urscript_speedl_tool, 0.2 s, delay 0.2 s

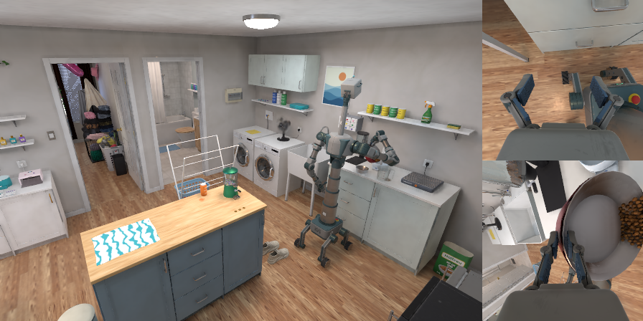R 1438 936 2615, 2 80 60, 33 56 -76, 16. L 1027 1593 2685, 51 81 29, 48 1 -88, 96. Base. Camera 2173, 0 39 92, 100 0 0

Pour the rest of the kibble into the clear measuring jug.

speedl(in_tool([0.067, 0.109, -0.119, 0.37, -0.06, 0.13]), a=5) # right
rq_move(255) # right
speedl(in_tool([0.000, 0.000, 0.000, 0.00, 0.00, 0.00]), a=5) # left
rq_move(0) # left
set_base([0.000, 0.000, 0.00])
